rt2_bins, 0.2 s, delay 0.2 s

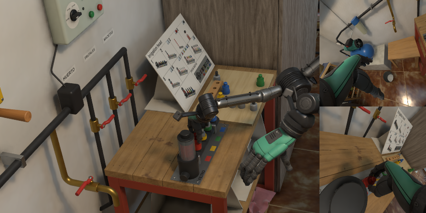R 602 -168 851, 2 1 -100, 28 -96 0, 19, tips 12 30 124, 24 65 125, 7 63 124, -10 43 56, -22 42 51. L 428 305 1075, 0 0 -100, -99 -17 0, 96, tips 15 12 123, 21 -106 124, 4 -106 125, -13 -107 122, -28 -104 102. Base. Camera 594 1347 1970, 7 -84 -54, -99 -1 -11

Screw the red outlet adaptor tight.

0 128 128 129 128 128 128 202 121 115 132 129 135 130 128 134 130 128 128 128 128 128 128 128 128 128 128 128 128 0 128 128 128 128 128 128 128 128 128 128 128 128 128 128 128 128 128 128
